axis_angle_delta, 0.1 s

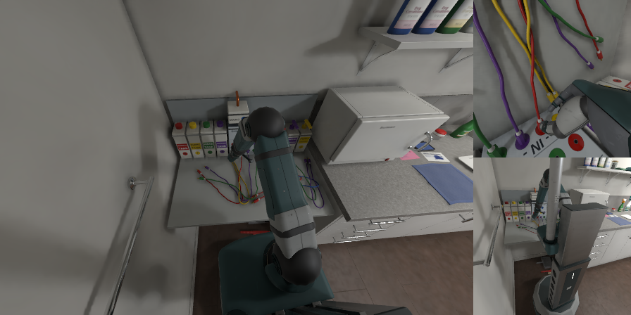R 665 35 915, 64 -51 -58, 5 78 -63, 13, tips 15 27 124, 15 66 126, 7 44 74. Base. Head -10 49. Camera 17 160 1661, 64 -11 -76, -17 -99 0

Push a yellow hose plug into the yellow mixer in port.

position: -0.3 0.0 0.2; rotation: -0.46 0.67 0.58 0.9; gripper: 1.2; thumb: 0.0 0.2 0.0; index: 0.0 -0.2 0.0; middle: 0.0 0.0 0.0
head: -0.1 0.0
